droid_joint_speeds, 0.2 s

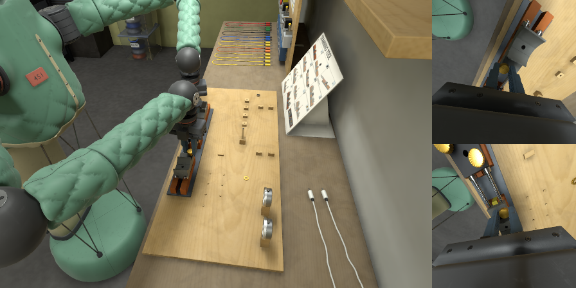R joints 91 42 -97 118 -94 84 -4, 664 -106 101, 0 0 -100, 99 -17 0, 21. L joints 100 44 -108 123 88 -76 5, 628 123 101, 1 0 -100, 96 28 1, 21. Torso joints 682. Base. Camera 866 -743 720, -13 73 -67, 99 15 -3

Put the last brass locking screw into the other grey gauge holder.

[-0.02, -0.01, 0.02, -0.01, 0.01, 0.05, 0.69, 0.92, -0.02, 0.00, 0.02, -0.01, 0.01, -0.02, -0.71, 0.92, 0.000, 0.000, 0.000, 0.00]
